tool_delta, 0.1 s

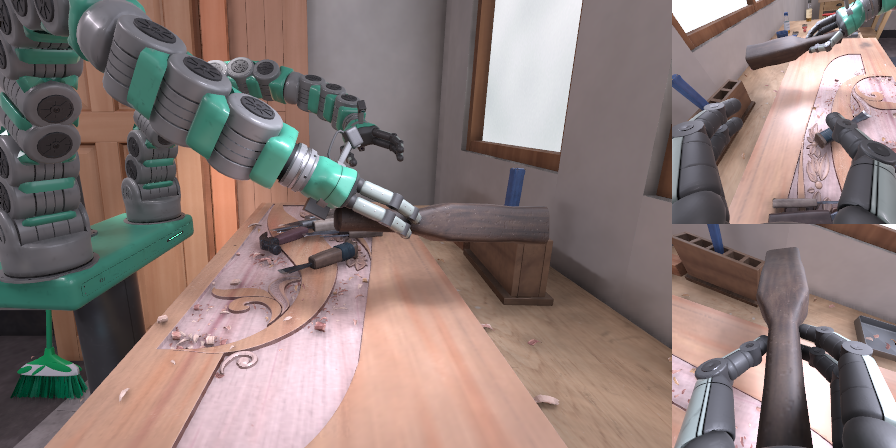R 89 142 520, 85 50 14, 29 -23 -93, 24, tips 0 -22 144, 12 22 146, -12 16 145. L 91 82 879, 26 41 -87, -96 15 -22, 95, tips 0 57 146, 12 -55 147, -12 -55 146. Camera 333, 0 26 96, 100 1 0

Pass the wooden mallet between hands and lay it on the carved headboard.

R494498480512511488485t500525489i500477490m500484492 L506505515492502509501t500500500i500500500m500500500
